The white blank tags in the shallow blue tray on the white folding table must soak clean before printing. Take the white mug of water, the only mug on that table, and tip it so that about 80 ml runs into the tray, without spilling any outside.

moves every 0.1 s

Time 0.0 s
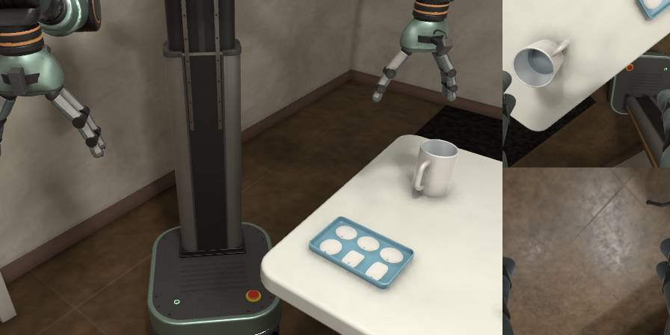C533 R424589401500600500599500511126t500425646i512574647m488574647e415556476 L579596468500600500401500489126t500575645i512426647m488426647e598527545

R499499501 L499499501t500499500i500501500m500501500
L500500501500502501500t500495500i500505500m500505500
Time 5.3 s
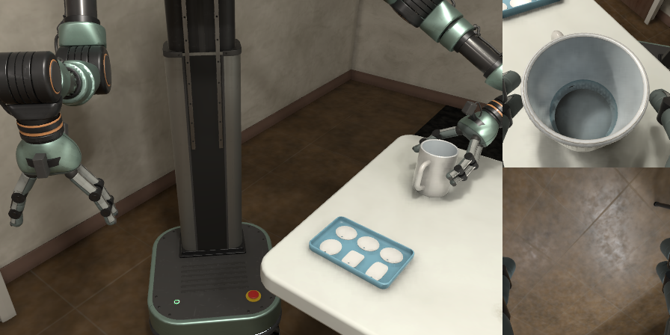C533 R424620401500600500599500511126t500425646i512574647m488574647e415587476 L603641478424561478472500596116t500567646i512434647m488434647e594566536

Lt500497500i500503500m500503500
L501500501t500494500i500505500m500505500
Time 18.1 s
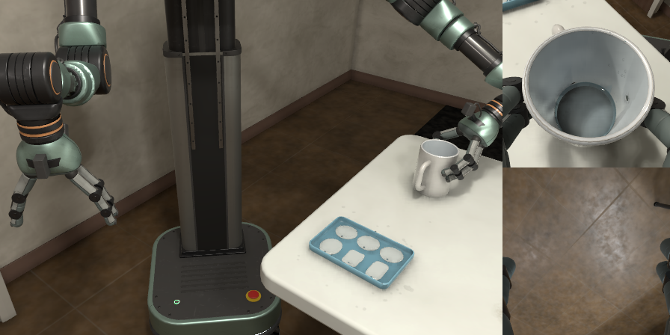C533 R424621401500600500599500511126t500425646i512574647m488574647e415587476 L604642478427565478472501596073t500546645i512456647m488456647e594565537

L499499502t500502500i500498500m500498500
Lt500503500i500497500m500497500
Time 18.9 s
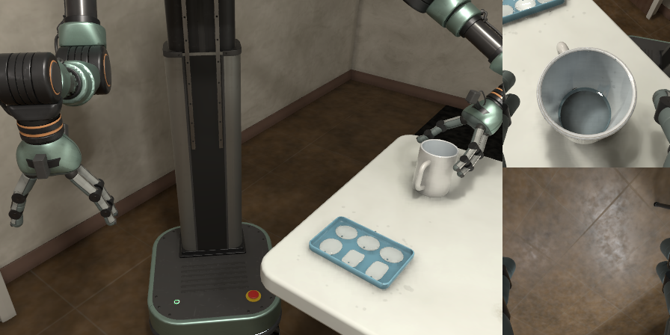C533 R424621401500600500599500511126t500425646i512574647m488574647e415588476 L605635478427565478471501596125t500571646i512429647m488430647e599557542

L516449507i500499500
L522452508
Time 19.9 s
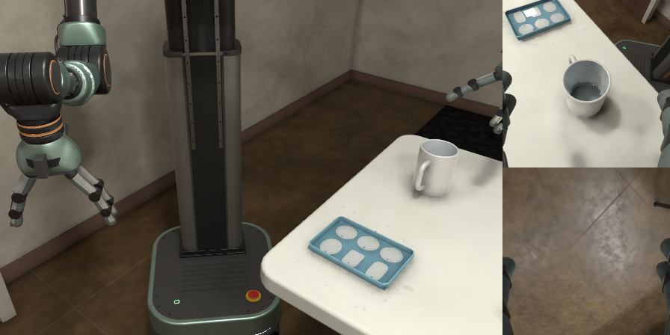C533 R424621401500600500599500511126t500425646i512574647m488574647e415587476 L618611482427565478471501596126t500575646i512426647m488426647e607535541

hold
L499498503
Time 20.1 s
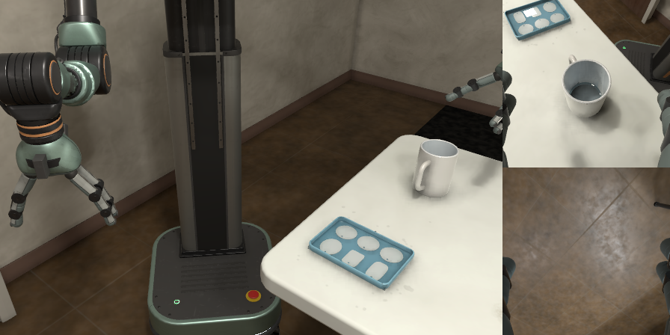C533 R424621401500600500599500511126t500425646i512574647m488574647e415588476 L618611482427565478471501596126t500575646i512426647m488426647e607535541

hold
L498498502
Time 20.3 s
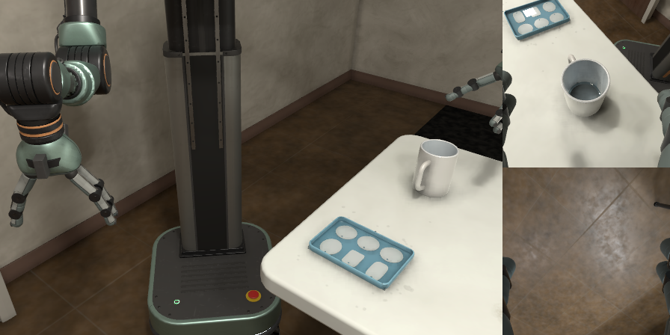C533 R424621401500600500599500511126t500425646i512574647m488574647e415588476 L618611482427565478472501596126t500575646i512426647m488426647e607535540

hold
hold
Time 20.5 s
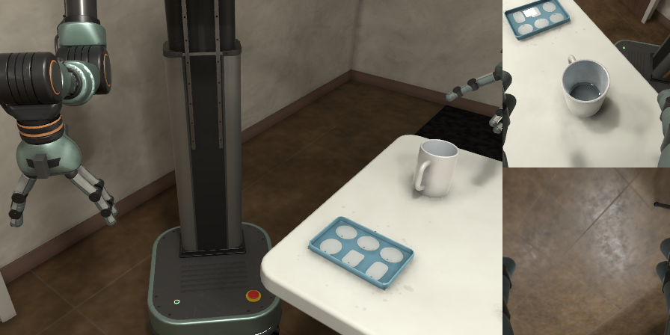C533 R424621401500600500599500511126t500425646i512574647m488574647e415588476 L618610482427565478472501596126t500575646i512426647m488426647e607534540

hold
hold
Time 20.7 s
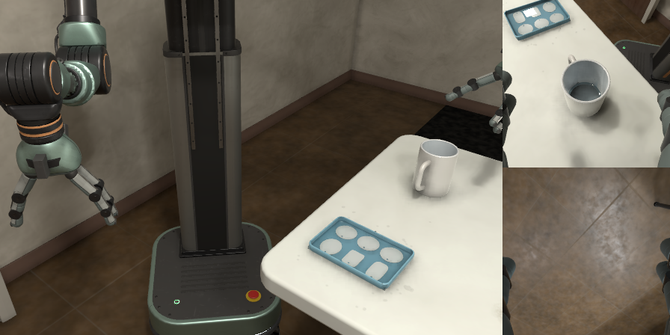C533 R424621401500600500599500511126t500425646i512574647m488574647e415588476 L618610482427565478472501596126t500575646i512426647m488426647e607534540

hold
hold
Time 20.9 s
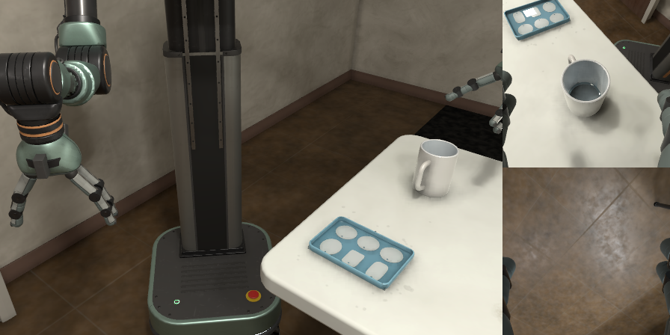C533 R424621401500600500599500511126t500425646i512574647m488574647e415588476 L618611482427565478472501596126t500575646i512426647m488426647e607534540

hold
hold
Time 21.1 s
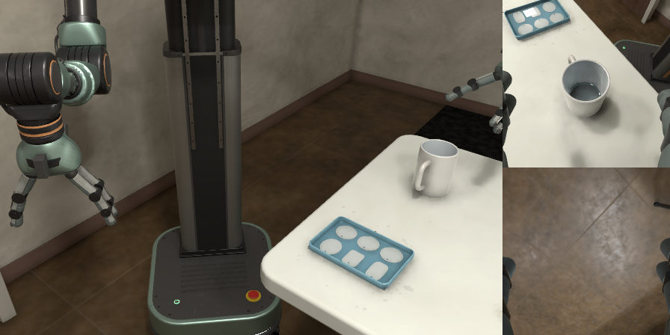C533 R424621401500600500599500511126t500425646i512574647m488574647e415588476 L618611482427565478472501596126t500575646i512426647m488426647e607534540

hold
hold
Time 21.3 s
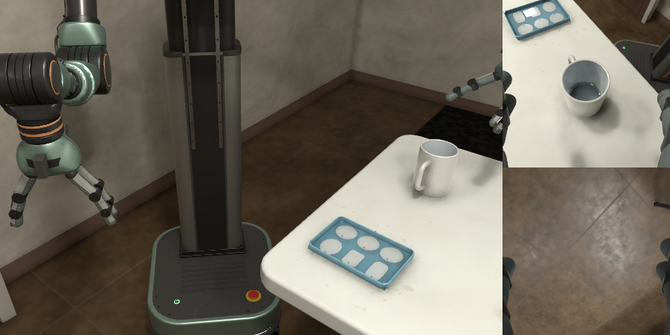C533 R424621401500600500599500511126t500425646i512574647m488574647e415588476 L618611482427565478472501596126t500575646i512426647m488426647e607534540

hold
hold
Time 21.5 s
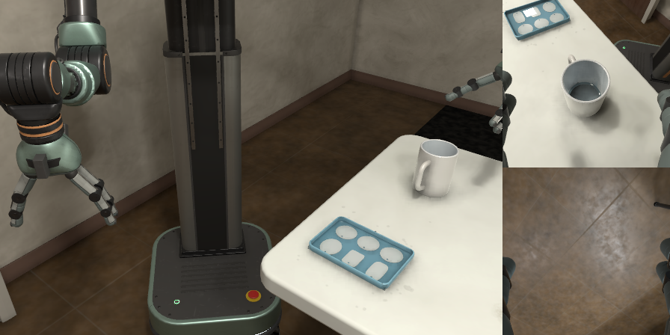C533 R424621401500600500599500511126t500425646i512574647m488574647e415588476 L618611482427565478472501596126t500575646i512426647m488426647e607534540

hold
hold
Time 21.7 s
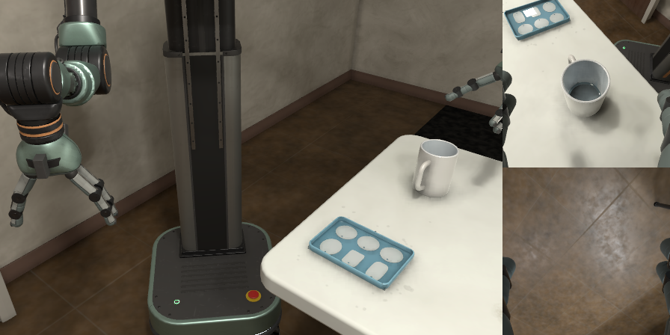C533 R424621401500600500599500511126t500425646i512574647m488574647e415588476 L618611482427565478472501596126t500575646i512426647m488426647e607534540

done
